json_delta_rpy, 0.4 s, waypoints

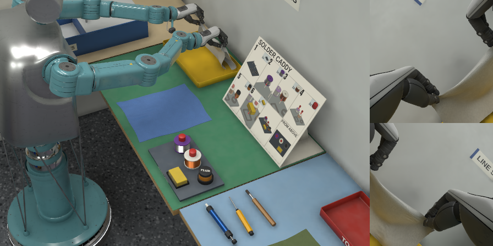R 804 -45 129, 64 -1 -77, 77 -1 64, 0, tips 14 37 125, 19 50 125, 4 48 125. L 808 145 131, 64 -1 -77, -77 1 -64, 0, tips 15 -38 125, 23 -49 125, 4 -51 126. Base. Camera -249 -1717 1475, 34 66 -67, 88 -47 0

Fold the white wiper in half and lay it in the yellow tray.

{"right": {"position": {"x": -38.6, "y": 0.7, "z": -39.0}, "rotation": {"roll": 0.2, "pitch": 9.5, "yaw": -0.1}, "thumb": {"thumb_x": 2.1, "thumb_y": 17.8, "thumb_z": -6.7}, "index": {"index_x": 0.0, "index_y": -11.9, "index_z": -4.9}, "middle": {"middle_x": 1.0, "middle_y": -3.9, "middle_z": -2.9}}, "left": {"position": {"x": -39.1, "y": 1.2, "z": -39.8}, "rotation": {"roll": 0.3, "pitch": 9.6, "yaw": 0.1}, "thumb": {"thumb_x": 2.1, "thumb_y": -17.5, "thumb_z": -5.9}, "index": {"index_x": -2.7, "index_y": 10.4, "index_z": -3.9}, "middle": {"middle_x": 0.0, "middle_y": 4.0, "middle_z": -2.2}}}
